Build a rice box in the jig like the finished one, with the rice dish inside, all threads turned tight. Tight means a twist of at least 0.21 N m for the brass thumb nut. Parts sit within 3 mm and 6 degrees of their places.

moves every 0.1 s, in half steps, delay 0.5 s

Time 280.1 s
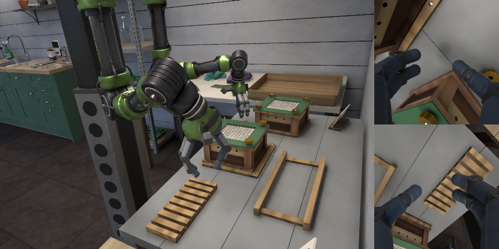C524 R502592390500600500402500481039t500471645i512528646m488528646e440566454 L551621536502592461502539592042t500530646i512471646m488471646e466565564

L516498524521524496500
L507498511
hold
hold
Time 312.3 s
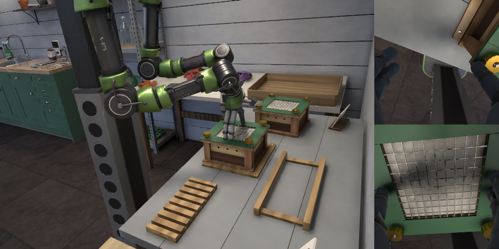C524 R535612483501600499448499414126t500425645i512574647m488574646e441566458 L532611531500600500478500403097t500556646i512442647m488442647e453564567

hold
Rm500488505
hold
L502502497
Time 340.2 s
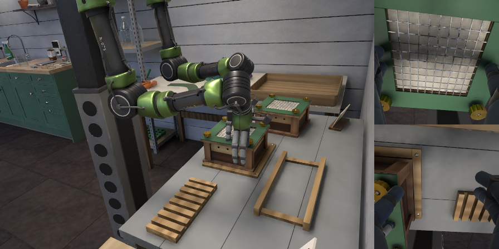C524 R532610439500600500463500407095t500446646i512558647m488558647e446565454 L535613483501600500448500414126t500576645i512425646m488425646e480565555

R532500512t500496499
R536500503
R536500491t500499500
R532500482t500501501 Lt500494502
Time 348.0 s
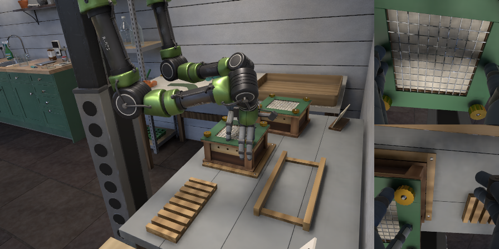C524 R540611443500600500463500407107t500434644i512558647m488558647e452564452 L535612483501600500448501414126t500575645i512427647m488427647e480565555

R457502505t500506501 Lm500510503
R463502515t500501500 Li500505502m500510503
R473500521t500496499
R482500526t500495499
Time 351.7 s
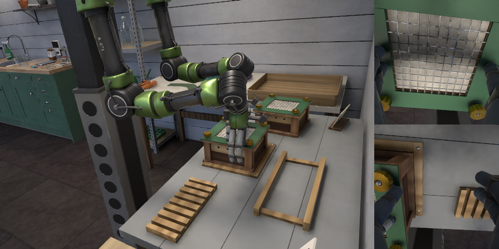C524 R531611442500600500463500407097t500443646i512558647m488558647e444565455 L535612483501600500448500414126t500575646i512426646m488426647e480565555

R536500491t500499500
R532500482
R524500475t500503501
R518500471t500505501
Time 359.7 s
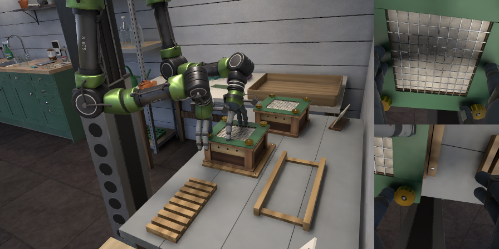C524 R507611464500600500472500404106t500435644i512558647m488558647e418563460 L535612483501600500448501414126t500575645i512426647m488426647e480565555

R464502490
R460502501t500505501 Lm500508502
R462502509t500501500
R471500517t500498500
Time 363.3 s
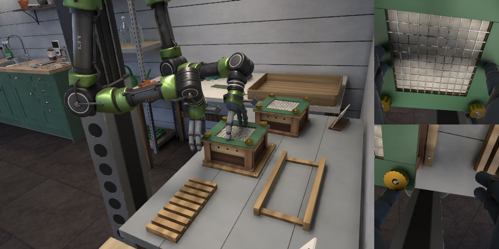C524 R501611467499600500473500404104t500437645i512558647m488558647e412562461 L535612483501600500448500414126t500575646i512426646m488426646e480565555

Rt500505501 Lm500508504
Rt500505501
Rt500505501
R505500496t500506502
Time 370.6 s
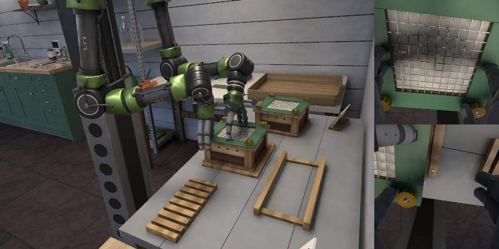C524 R509611465500600500472500404103t500438645i512558647m488558647e420564460 L535613483501600500448501414126t500575645i512426647m488426647e480565555

R502498501t500505500i500496500m500496500 L497520505t500493501i500506500m500509501
R500480500t500513500i500488500m500488500 L498500503t500487500i500513500m500513500
R500458500t500513500i500488500m500488500 L498472503t500488500i500512500
R501432503500498500500t500513500i500488500m500488500 L500434504499498502500t500486501i500514501m500514501
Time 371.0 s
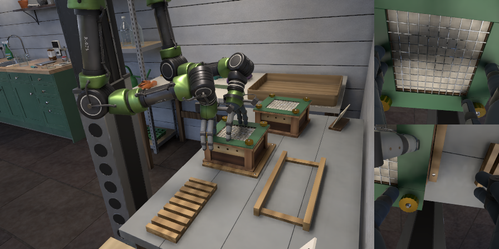C524 R510611465500600500472500404101t500440645i512558647m488558647e421564460 L535612483501600500448501414126t500575645i512426647m488426647e480565555

R499416506500496500500t500512500i500488500m500488500 L504404505499494502500t500488500i500512500m500512500
R494422513500488500500t500512500i500488500m500488500 L511406504500482500500t500488500i500512500m500512500
R491438518500482500500t500511500i500488500m500488500 L519428507500470500500t500489500i500512500m500512500
R491470527500474500500t500504500i500497500m500497500 L536458510500450500500t500489500i500512500m500512500
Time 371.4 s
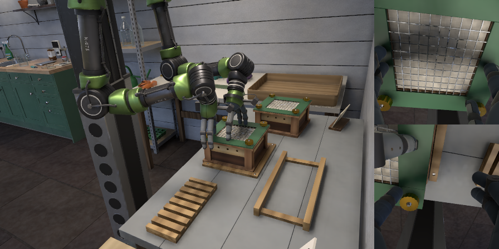C524 R510608464500600500472500404082t500450645i512549647m488549647e421564460 L535612483500600500448500414115t500567646i512435647m488435647e480565555

R491500534500466500500t500515497i500489498m500489498 L550480514500434500500t500488500i500512500m500512500
R490536543500458500500t500502500i500498500m500498500 L562492514500420500500t500489500i500512500m500512500
R489560549500452500500t500513497i500489498m500489498 L565498516500410500500t500488500i500512500m500512500
R488568544500456500500t500496502i500501501m500501501 L568498515500406500500t500496500i500502500m500502500
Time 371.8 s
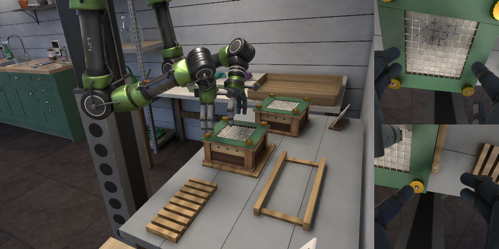C524 R510595466500600500478500403054t500464645i512536647m488536647e424565459 L537597483500600500456500410087t500553646i512449647m488449647e482565554

R488558535500464500500t500496501 L569500518500406500500t500487498i500510499m500510499
R492538521 L565502516499412497500t500497500i500503500m500503500
R496518511502490501500 L557508514499422497500t500492499i500507499m500507499
L545524511499438497500t500481495i500515497m500515497
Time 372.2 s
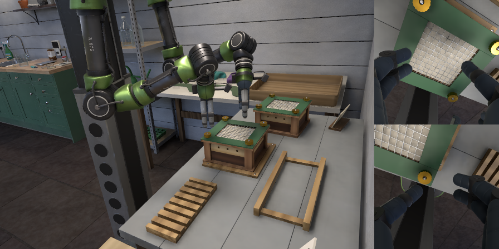C524 R509598473500600500500500400040t500473644i512529646m488529646e425565458 L546594486499600500498500400059t500539646i512463647m488463647e482565554

L533544508501454498500t500494499i500504499m500504499
L517560506501472498500t500505501i500497501m500497501
L508562502501486498500
L501544503500494500500
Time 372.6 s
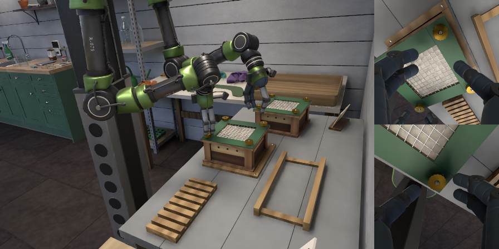C524 R507606477499600500516500401044t500469645i512530647m488530647e425565457 L558595488499600500548500412046t500532645i512469646m488469646e484564553

L499522502
hold
hold
hold
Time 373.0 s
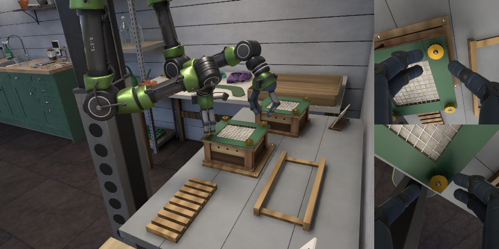C524 R507606477499600501517501401044t500469645i512530647m488530647e425565457 L563603489500600500566500425040t500529645i512471646m488472646e483564553

hold
hold
hold
R497498501
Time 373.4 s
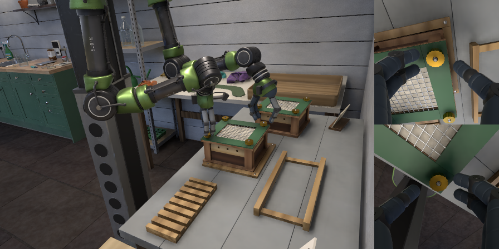C524 R507606477499600501516501401044t500469645i512530647m488530647e425565457 L563606489500600500567500425044t500531645i512470647m488470647e483564554

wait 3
R497506501499494497500t500508500i500491500m500491500 L497510501t500492500i500508500m500508500
R497512501499490497500t500512500i500488500m500488500 L497522501501500498500t500489500i500512500m500512500
R497516501499484497500t500512500i500488500m500488500 L497528501t500489500i500512500m500512500
R498516499498484499500t500503500i500499500m500499500 L497526501t500497500i500501500m500501500
R498518499498488499500t500508497i500493498m500493498 L500516500t500491497i500507498m500507498
R498520499t500503500i500496500m500496500 L500508500500502500500t500481492i500515494m500515494
R497516501t500506498i500494498m500494498 Lt500471485i500524490m500524490
Rt500504499i500496499m500497499 Lt500472485i500524490m500523490
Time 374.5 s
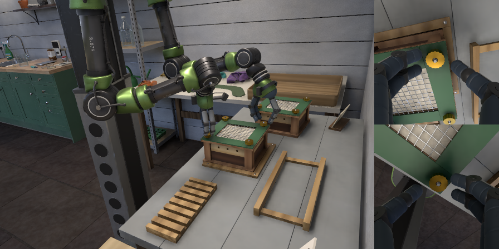C524 R507607477500600500520500402028t500477645i512522647m488522647e425565457 L563609489500600500567500425029t500523645i512477647m488478647e483565554

R497506501500502500500t500506498i500495498 L499498502500502500500
Rt500507498m500497499 L497498501498504499500
R497504501500508500500i500494498m500496499 L497498501498508499500
R497504501500516500500t500508497m500495498 L497498501498516499500
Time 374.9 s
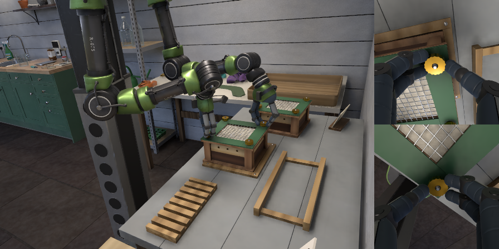C524 R507610477501600500526499404020t500481645i512519647m488518646e426565457 L563611489500600500566500425018t500517644i512482646m488482646e483564554

R497504501500526500500 L497498501500524500500
R497504501500532500500t500510497i500492498m500493498 L497498501500530500500
R497504501500536500500 L497498501500534500500
R497504501502536501500t500511496i500491497m500492498 L497498501500536500500
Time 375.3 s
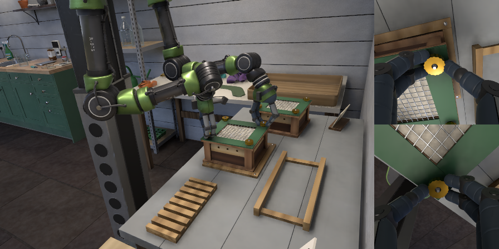C524 R507611477501600500526499403020t500481645i512518646m488518646e425565457 L563612489500600500565500424017t500517643i512482646m488483645e482565554

R497504501502538501500 L497498501500538500500
R498504499500538500500t500512496i500490497m500490498 L499498502500538500500
R497504501500538500500 L501498503498536499500
R497502501500538500500t500514495i500489497m500490497 L501498503498536499500i500525489m500519492
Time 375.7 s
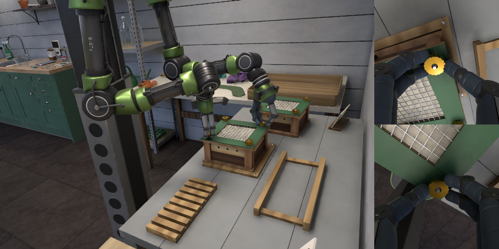C524 R507611477501600500511499401019t500482644i512518646m488518646e423564457 L563612489500600500554500416017t500517643i512482646m488483645e483564554

R497504501500538500500 L503498502498536499500
R497504501500538500500t500515494i500487496m500489496 L503498502500536500500
R497504501500536500500t500516493m500488495 L503498502500536500500
R498504499500536500500 L503498502498538499500t500474487i500527488m500516493
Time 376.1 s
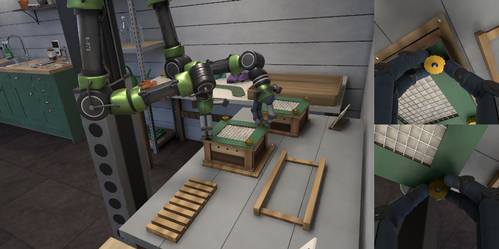C524 R507611477501600500490500401018t500482644i512518646m488517646e419564457 L562612489500600500536501407016t500517643i512481646m488486645e485564553

R497504501500538500500t500518492i500486495m500487495 L505498503499538497500
R497502501500538500500 L508496502499536497500i500528487m500513494
R497502501502538501500t500519492i500485495m500486495 L509496501500536500500
R498502499502538501500 L509496501500536500500i500529487m500510495
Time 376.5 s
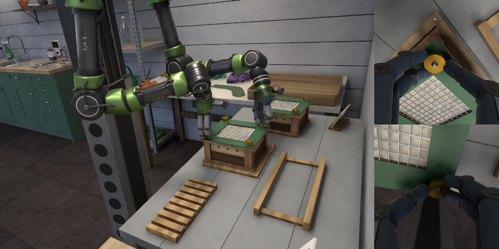C524 R507611477501600500469500405018t500482644i512518646m488517646e416563456 L562612489499600500516500401016t500516643i512480646m488487645e487564552

R497502501502538501500t500521491i500484494m500484494 L509496501498536499500
R497502501500538500500 L511496502498536499500
R497502501500538500500t500522490i500483494m500483494 L512496500498538499500
R498504499500538500500 L512496500498538499500i500531486m500507497
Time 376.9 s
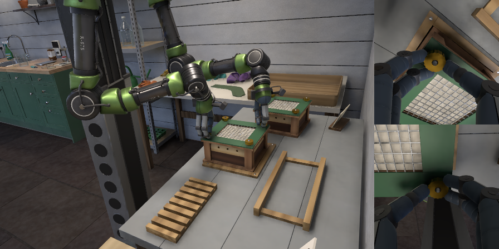C524 R508611477501600499450500413018t500482644i512517646m488517646e412562455 L561612489500600500495500400013t500516643i512480646m488491644e489563551

R498504499500538500500t500524489i500482493m500482493 L513498498499538497500t500475487i500527489m500511494
R498504499500538500500 L513498498499536497500
R498502499502536501500t500525488i500481492m500481492 L514498497498536499500
R498502499502534501500 L512496496498536499500
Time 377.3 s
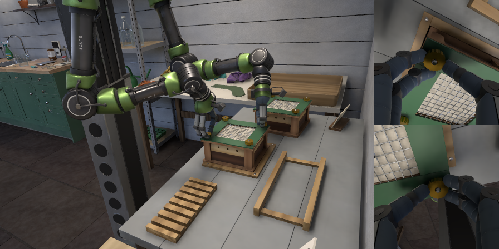C524 R508611477501600500433500426017t500482644i512517646m488517646e410561454 L561612489499600500475500403012t500515643i512479646m488493643e492562550

R498502499502530501500t500526486i500480491m500480491 L512496496498536499500
R498502499500524500500 L511498497498536499500m500500501
R498502499500516500500t500528485i500479491m500479491 L511498497498534499500m500501500
L511498497498532499500
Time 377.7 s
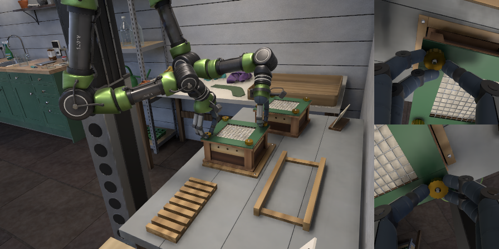C524 R508611477501600499419500442017t500482644i512516646m488517646e408561452 L560612490500600501455501411009t500514643i512479646m488498641e495561548

L511498497500528500500
L511498497500522500500m500498501
L509498496500514500500
L509498496498508499500
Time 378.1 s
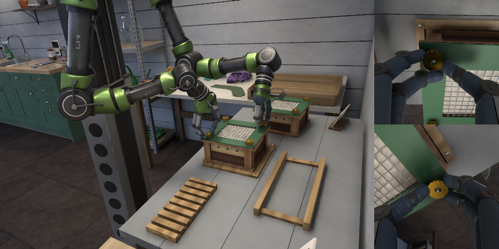C524 R508611477501600500411500455017t500483644i512516646m488517646e408560451 L561612490500600500438500422007t500514643i512478647m488503638e498560547

hold
Lt500478488m500496502
hold
Lt500476488i500530489m500498502
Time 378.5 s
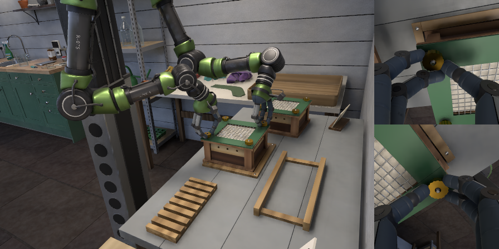C524 R508611477501600499410500457017t500483644i512516646m488517646e408560451 L561612490499600500427500432006t500514643i512477647m488505638e500559545

L500500500500500500500
hold
hold
Li500532487m500499500
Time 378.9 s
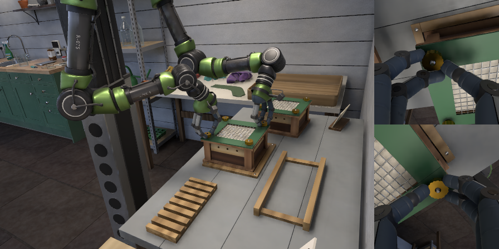C524 R508611477501600499410500457017t500483644i512516646m488517646e408560451 L561612490500600500425500434006t500514643i512477647m488505638e500559545

Rm500478490 L500500500
hold
hold
hold
hold
